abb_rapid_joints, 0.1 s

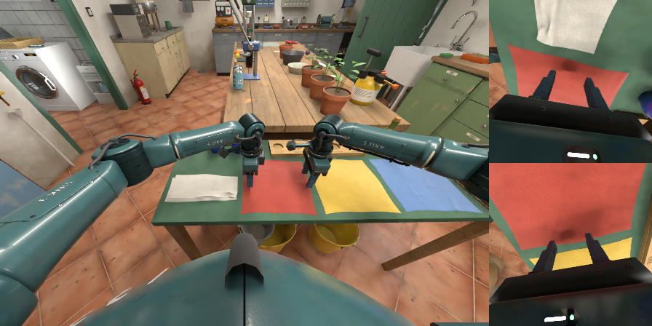R joints 78 45 -90 93 -99 82 -41, 491 -228 843, 0 0 -100, 100 -2 0, 55. L joints 74 7 -84 72 -106 89 153, 494 -20 843, 0 -1 -100, 100 -3 0, 55. Torso joints 367. Base. Head 0 45. Camera 111 0 1298, 71 0 -71, 0 -100 0
T_ROB_R: MoveAbsJ [78.1,45.3,-89.8,92.7,-98.9,82.0,-40.8], vmax, fine, tool0;
T_ROB_R: g_MoveTo 55.3;
T_ROB_L: MoveAbsJ [74.3,6.6,-83.8,72.1,-105.9,88.8,153.0], vmax, fine, tool0;
T_ROB_L: g_MoveTo 55.2;
Set_torso [367.5];
Set_base [0.0,0.0,0.0];
Set_head [0.0,45.0];

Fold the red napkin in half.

T_ROB_R: MoveAbsJ [77.9,45.2,-89.8,92.4,-98.8,82.0,-41.0], vmax, fine, tool0;
T_ROB_R: g_MoveTo 55.8;
T_ROB_L: MoveAbsJ [74.2,6.7,-83.9,72.1,-105.9,88.7,153.0], vmax, fine, tool0;
Set_base [-0.1,-0.1,0.0];
Set_head [0.1,44.8];
